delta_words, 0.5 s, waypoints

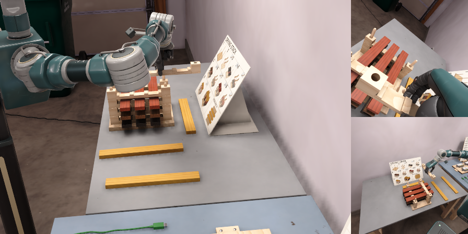R -82 537 1422, 0 100 1, -6 -1 100, 22, tips 13 29 123, 23 66 125, 5 66 125, -10 43 56, -22 41 51. Base. Camera 796, -2 46 89, 100 5 0

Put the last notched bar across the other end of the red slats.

R left 99 down 33 away 167 ccw 1 close 15t504531486i499484495m500484494r500500500l501500501 B500500500
